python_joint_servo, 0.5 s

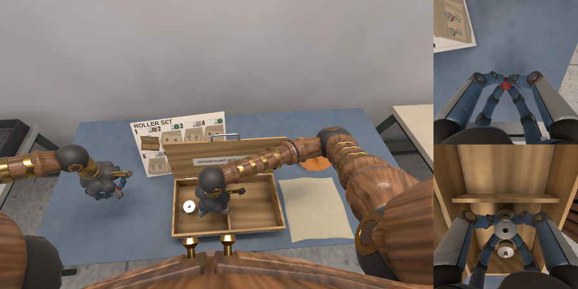R joints 33 55 -123 130 44 -91 -28, 307 -1 97, 0 0 -100, -71 71 0, 48, tips 0 -34 178, 33 0 179, 0 34 179, -34 0 179. L joints 83 91 -131 134 -121 61 -76, 380 400 149, 0 0 -100, -71 -71 0, 20, tips 0 19 178, 19 0 179, 0 -20 178, -20 0 178. Torso joints 494. Base. Camera 103 -2 923, 52 -4 -86, -7 -100 0
right.servo_j([0.581, 0.968, -2.145, 2.274, 0.760, -1.595, -0.491])
right.gripper.move(0.048)
right.move_thumb(0.000, -0.034, 0.178)
right.move_index(0.033, 0.000, 0.179)
right.move_middle(0.000, 0.034, 0.179)
right.move_ring(-0.034, 0.000, 0.179)
left.servo_j([1.447, 1.588, -2.291, 2.342, -2.107, 1.065, -1.327])
left.gripper.move(0.020)
left.move_thumb(0.000, 0.019, 0.178)
left.move_index(0.019, 0.000, 0.179)
left.move_middle(0.000, -0.020, 0.178)
left.move_ring(-0.020, 0.000, 0.178)
torso.move(0.494)
base.move(0.000, 0.000, 0.000)

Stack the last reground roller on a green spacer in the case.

right.servo_j([0.582, 0.964, -2.157, 2.262, 0.750, -1.583, -0.494])
right.gripper.move(0.033)
right.move_thumb(0.000, -0.023, 0.173)
right.move_index(0.015, -0.001, 0.171)
right.move_middle(0.000, 0.015, 0.170)
right.move_ring(-0.014, 0.002, 0.170)
left.servo_j([1.446, 1.588, -2.291, 2.342, -2.107, 1.066, -1.327])
left.gripper.move(0.005)
left.move_thumb(-0.001, 0.003, 0.169)
left.move_index(-0.009, 0.000, 0.161)
left.move_middle(0.000, 0.004, 0.164)
left.move_ring(0.007, 0.000, 0.161)
